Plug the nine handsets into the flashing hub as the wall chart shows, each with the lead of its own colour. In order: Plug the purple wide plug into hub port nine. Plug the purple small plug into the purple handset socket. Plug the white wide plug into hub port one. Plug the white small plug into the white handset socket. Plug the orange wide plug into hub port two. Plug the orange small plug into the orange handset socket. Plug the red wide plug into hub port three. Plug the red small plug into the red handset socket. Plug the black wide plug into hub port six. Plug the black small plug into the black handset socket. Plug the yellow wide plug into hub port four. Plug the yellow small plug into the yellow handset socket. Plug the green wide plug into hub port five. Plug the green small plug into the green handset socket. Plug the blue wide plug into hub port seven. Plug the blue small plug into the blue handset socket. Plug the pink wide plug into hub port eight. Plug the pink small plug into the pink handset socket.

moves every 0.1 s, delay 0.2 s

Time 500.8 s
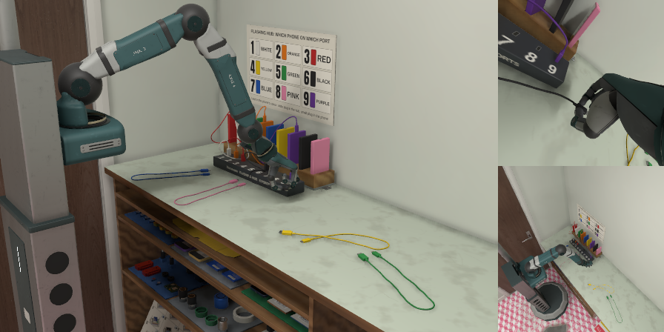C519 R527677700502600495594500535001t518535606i518559608m507545564e461546678

R512500524494487494500
R510502523494487494500
R508503519495489494500
R505503512497493496500
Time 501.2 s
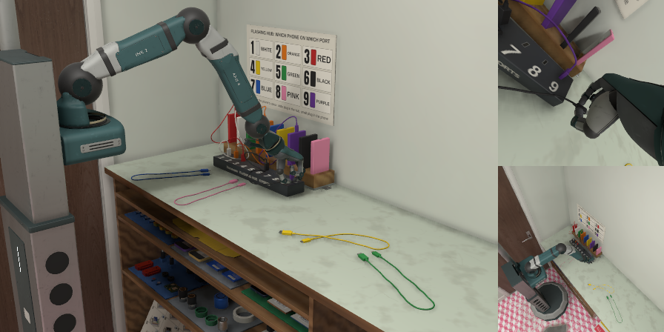C519 R534675711512599487585497553001t518535606i519558608m507545563e461549683

hold
hold
R499500500
hold
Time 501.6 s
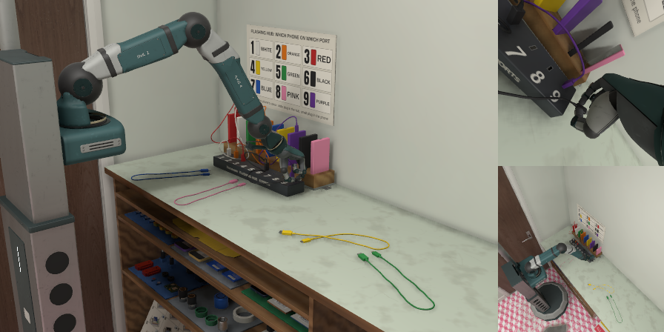C519 R537676716519597484579495562001t518535606i519558608m507545563e461552686

hold
R500506500
R500512500
R500515500
R500513500
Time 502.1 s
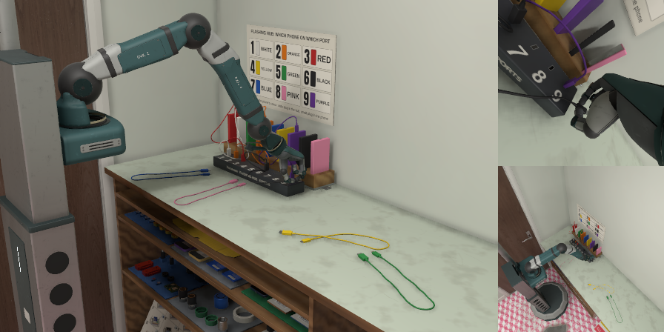C519 R537678716519597484579495562001t518535606i519558608m507545563e462552686

R500511500
R500510500
R500508500
R500502499t501506497i500493496
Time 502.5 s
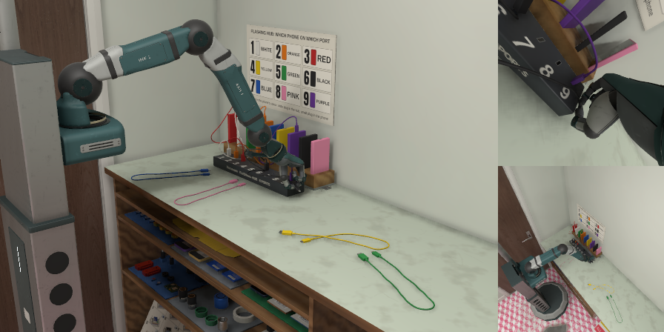C519 R537682716519597484579495562001t517535606i519558608m507545563e463557686

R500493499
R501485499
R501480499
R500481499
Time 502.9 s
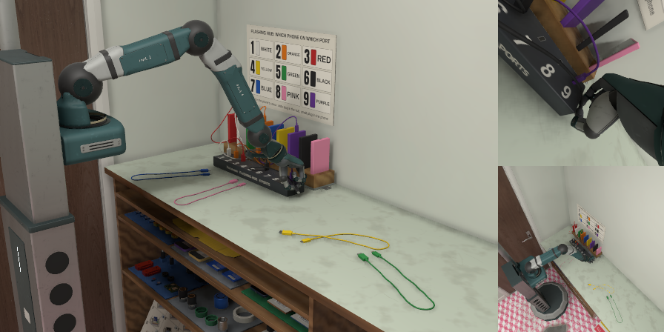C519 R537682716519597484579495562002t518535606i518558608m507545563e463557686

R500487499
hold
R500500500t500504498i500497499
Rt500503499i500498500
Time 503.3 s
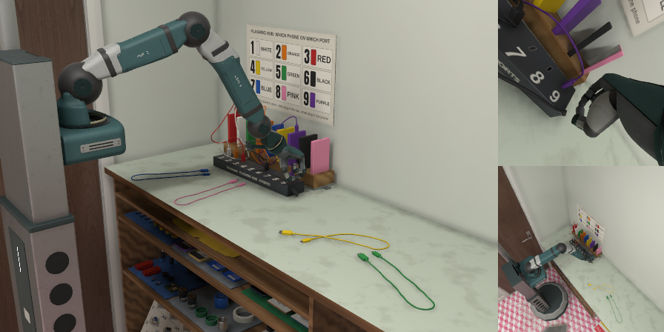C519 R537675715519597484579495562000t518540604i519553605m507545563e461551686

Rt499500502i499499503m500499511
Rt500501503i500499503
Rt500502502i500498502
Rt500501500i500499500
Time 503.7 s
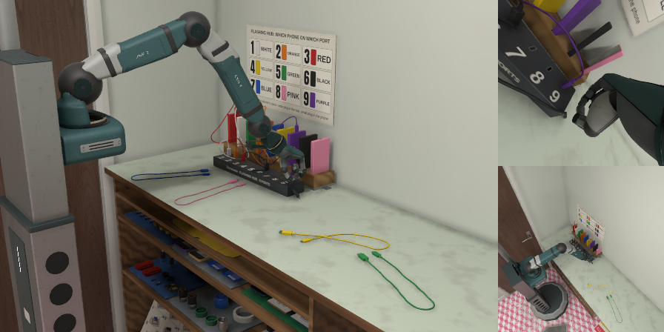C519 R537675716519597484579495562000t518540605i519553607m507543568e461551685

Rt500498499i500501499
Rt500493500i499508500
Rt499487501i498515500
Rt499488499i498515500
Rt499490500
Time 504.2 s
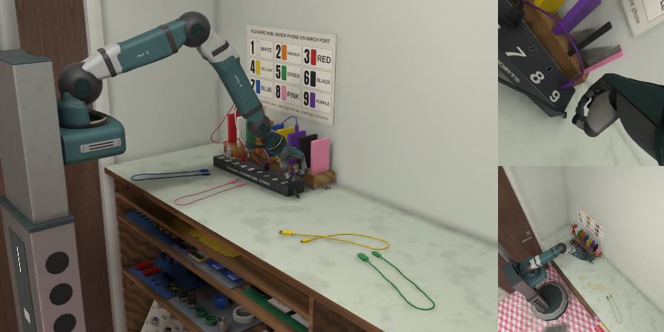C519 R537675716519597484579495562000t518538606i519554608m507544574e461551685

Rt500494500
Ri500502500
hold
R501505498501502502500
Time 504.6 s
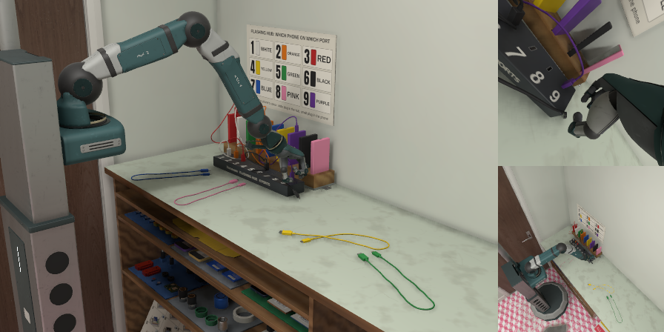C519 R537675716519597484579495562016t517525606i517569608m507544574e461551685

R503515494502506506500
R504522491502508508500
R504522492502507507500
R502518495501505505500
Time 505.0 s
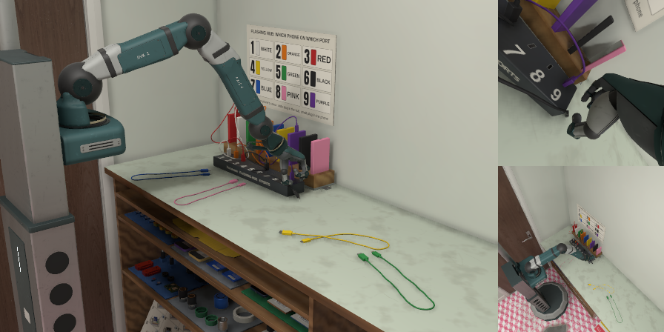C519 R537678714514598485581497558018t517524607i517570608m507544574e462554685

R501515497
R500512498
R499510499
R497507498
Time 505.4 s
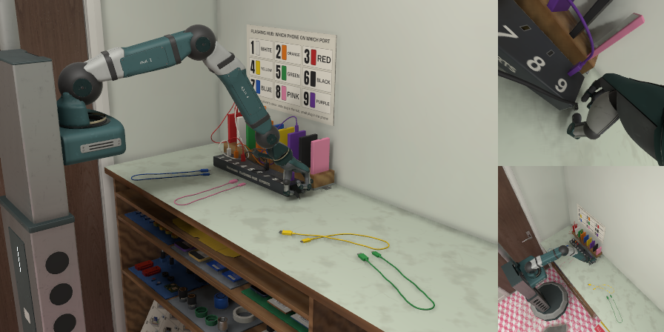C519 R538687712505599486585503552018t517524607i517570608m507544574e465561684

R496504496500501500500
R495500494
R494500493500501500500
R496498496501501499500
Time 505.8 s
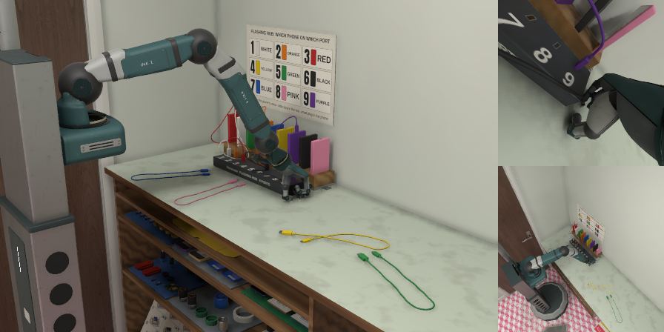C519 R537690711505599486586503552018t517524607i517570607m507544574e466563684

R499494501501500498500
R501494503501500498500
R502496502
R501499501
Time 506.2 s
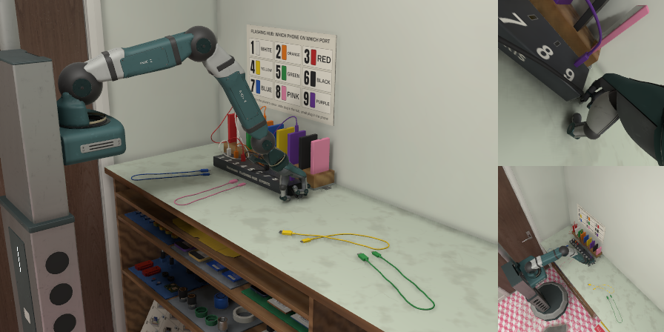C519 R535688710507599487586501551018t517524607i517570608m507544574e465560684

hold
hold
hold
R501499501496496503500t500502499i500499499
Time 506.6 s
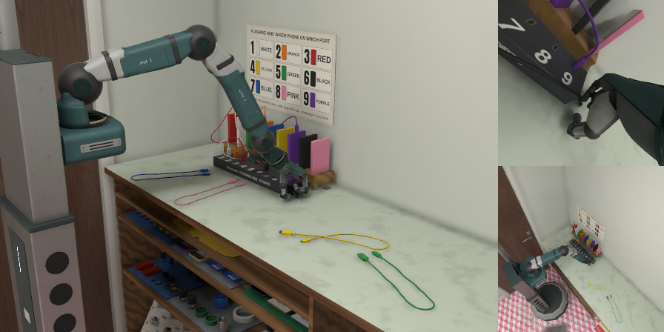C519 R536688710507599487586500551018t517524607i517570608m507544574e465560684

R501499503493493507500t500504499i500496499m500500498
R501499504492492508500t500501500i500499500m499500500
R502498503492491508500t500503499i500498499m500500499
R502498503492490508500t500501500i500499501m500500502
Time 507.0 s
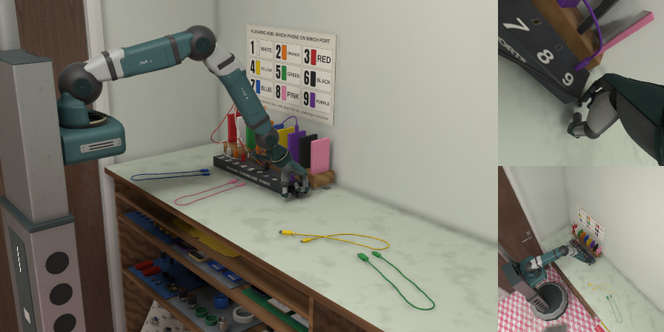C519 R536687711502598481582509556015t517526606i517568607m507544573e465560684

R501499504493491508500t500500499i500498500m500500501
R499500504495494506500t500502499i500496499m500500498
R499500503497497503500t500500501i500499500m499500500
R499500501499498501500t500500501i500501501m500500501
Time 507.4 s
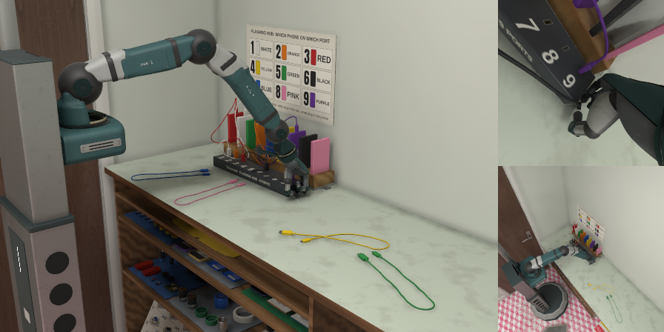C519 R536687712495595470572525564013t517527606i517567607m506544574e465563686

hold
R499501500500500500500
Rt501505500i501495500
hold
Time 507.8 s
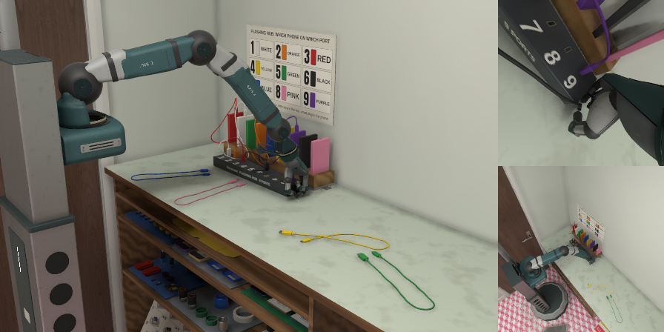C519 R536687712494595468571527566013t517527606i517567608m506544574e465564686

Ri501495500
Rt500501500i501495500
Rt499499499i500498499m500500499
Rt500501498i501496497m500500497
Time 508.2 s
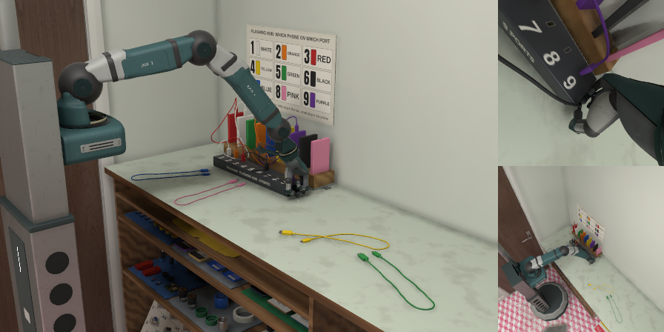C519 R536687712493595469571527565007t518531607i518563608m506544574e465564686

Rt500502498
Rt501504499i501496499m500500497
Rm500500497
Rm500500497
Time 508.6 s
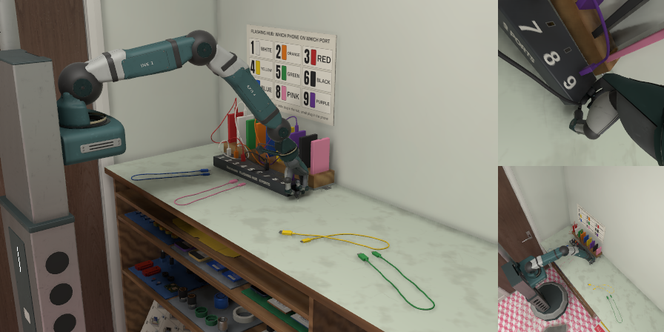C519 R536687712493595469571527565006t517531605i518561606m506544572e465564686

Rt500504499m500500497
R499501499500500500500t500505498i500496499m500500497
R499499498501502499500i501495499m500500497
R500497497503505497500t501505498m500500497
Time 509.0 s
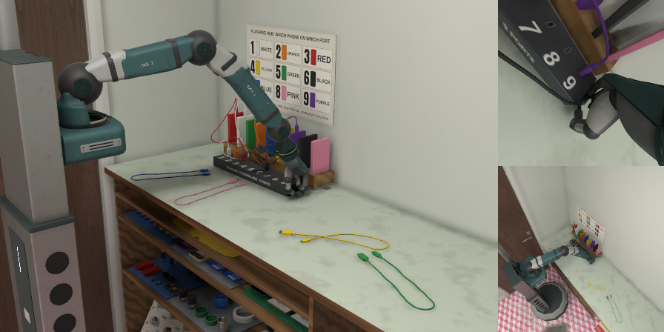C519 R536687712493595469571527565005t518532606i518560607m506544568e465564686

R501496497504507496500m500500497
R501495496505508496500t501502499i500498499m500501498
R501494496507509494500t500501500m500501500
R501492496508510492500m500500501
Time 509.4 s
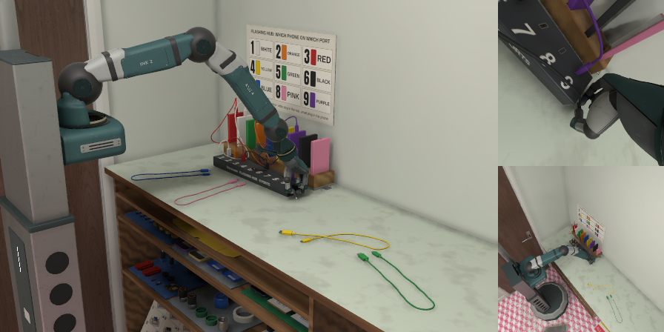C519 R536685712495596474577521561002t518534605i519558608m506544564e465562685

R500492496509510491500t500502500m500500502
R500494496509509492500i500498500
R501496498506506495500t499504501i500497501m500499509
Ri500496501
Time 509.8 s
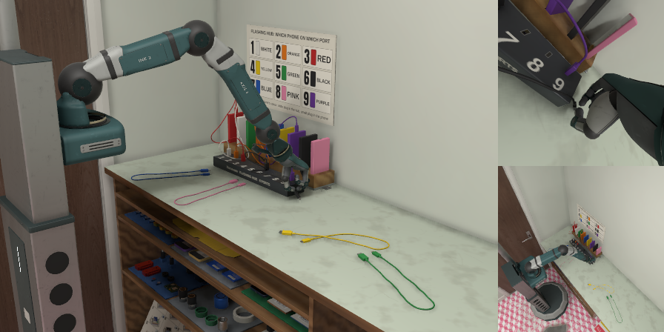C519 R537682711503599486586504550001t518535605i519557607m506544565e464557684

Rt500503501i501496501
Rt500503500i500496500
Rt500504500i500497500
Rt500504500
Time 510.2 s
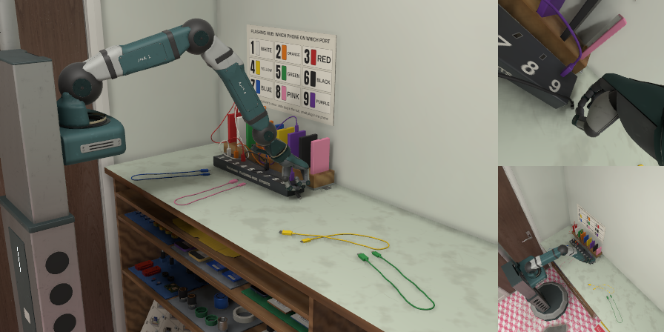C519 R537682710505599489588500547000t518539607i519552608m506543574e464556683

Rt500501499i500498499
Rt501501498i501497498m500501499
Rt500498499i500500498m500501500
Rt500493500i499508500
Rt500490500i498513500m500500501
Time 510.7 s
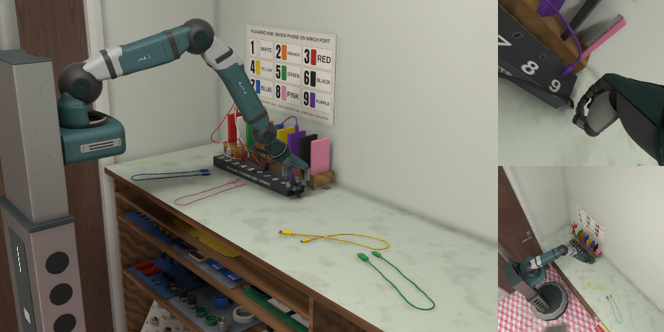C519 R537682710505599489588500547000t518540606i519552608m507543573e464556683

Rt500491501
Rt500494500
hold
Rt500499500
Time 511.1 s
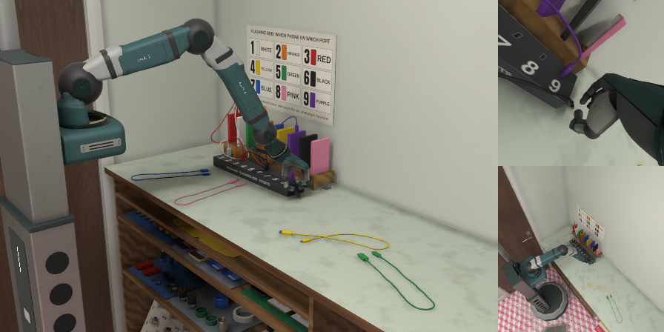C519 R537682710505599489588500547009t517530607i518564608m507544574e464556683

R500500500499499500500
R501502501496495500500
R501503502493490500500
R502504502491488500500
R503503503491487501500
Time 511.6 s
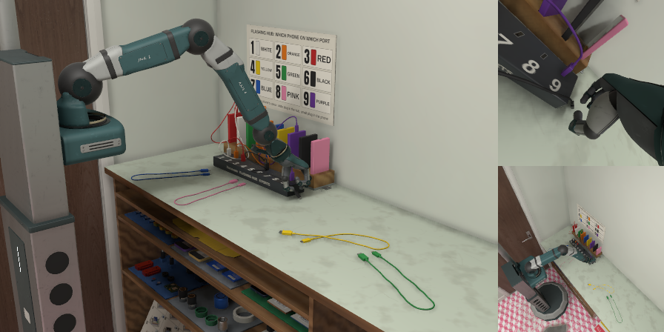C519 R537682710506599487587501550010t517529607i517565608m507544574e464556683

R502503503491487501500
R502503503491487500500
R501504503493490500500
R500505503496493500500
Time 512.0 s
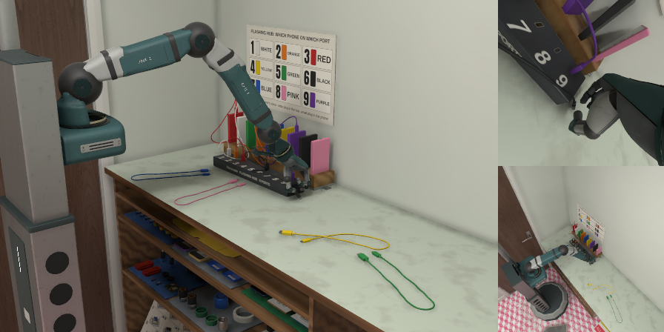C519 R538684711509596474574511566010t517529607i517565608m507544574e464559685

R500505502498496500500
R499504502
R498504502
R498504501
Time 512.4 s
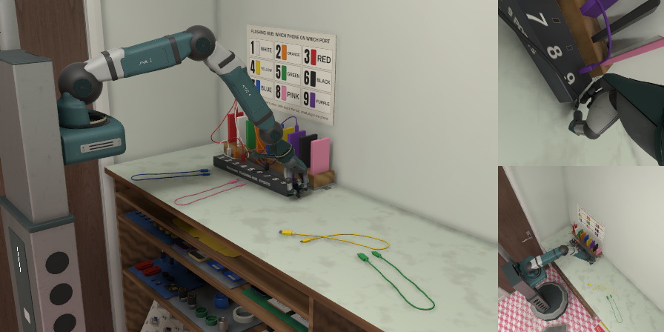C519 R539685712512594469568515572010t517529607i517565608m507544574e465561686

hold
R499503500
hold
Rt500505500i500495500
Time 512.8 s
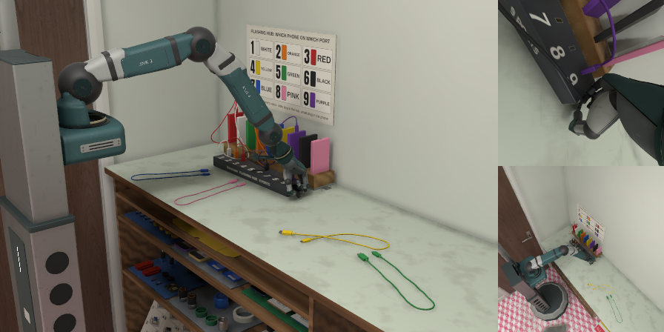C519 R538686712512595470568514572010t517529607i517565608m507544574e465562686

hold
Ri501495500
Ri501495500
Rt500498499i500498499
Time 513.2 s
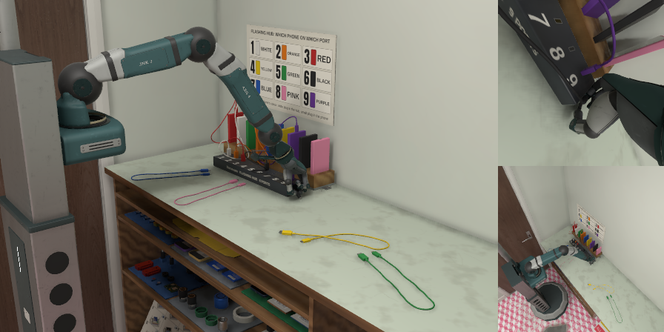C519 R538687713512595470568514572006t517532607i518562608m507544574e465562686

Rt501500498i501497497m500500498
Rt501502498i501496497m500500497
Rm500500497
Rt500503499i501496499m500500497
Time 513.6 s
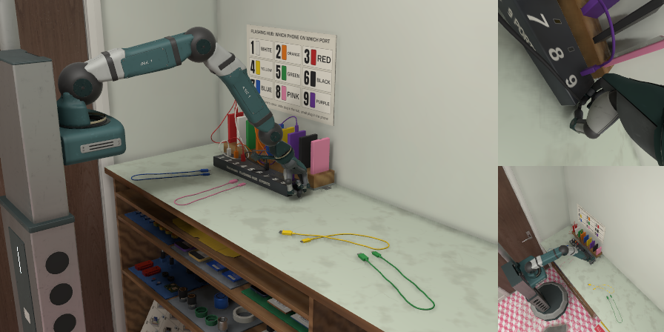C519 R538686713512595470568514572005t518532606i518560607m507544573e465562686

Rm500500497
Rm500500497
Rm500500497
Ri501496499m500500497
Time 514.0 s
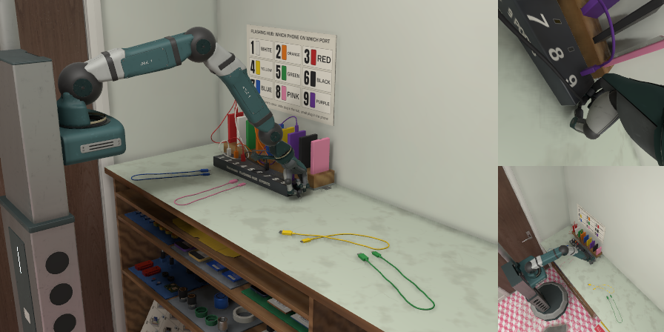C519 R538686713512595470568514572003t518533605i518559607m507544570e465562686

Rt500502499m500500497
R500502497m500500497
R501501497
R502501496
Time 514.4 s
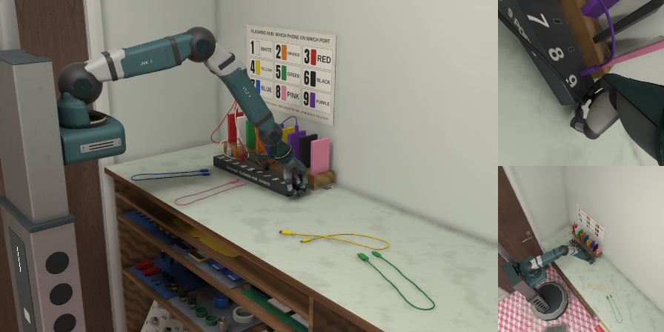C519 R538686713512595470568514572003t518534605i518559607m507544566e465562686

R503501495499500500500t500502499i501495498m500501498
R504502495
R504502496t500501500i500497499m500501500
Rm500500502
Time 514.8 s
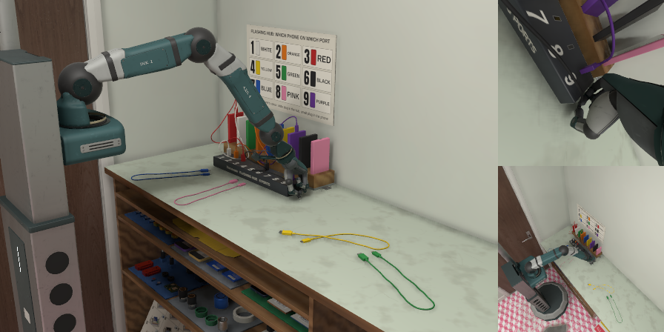C519 R539687712512595470568515572002t518534605i519558607m507544564e465562686

Ri500498499m500499503
R501500499m500499503
hold
hold
